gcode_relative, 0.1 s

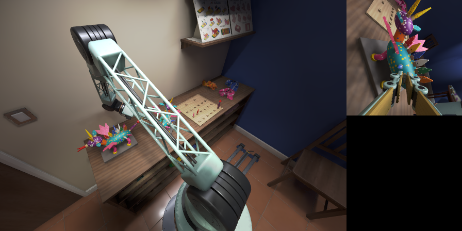R 648 -121 145, -57 -66 -48, -70 10 70, 10. Camera 44 159 832, 56 -45 -70, -63 -78 0

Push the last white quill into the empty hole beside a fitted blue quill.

G91 G1 X-1.1 Y-1.0 Z-0.2 A0.0 B0.0 C0.0 S0.0
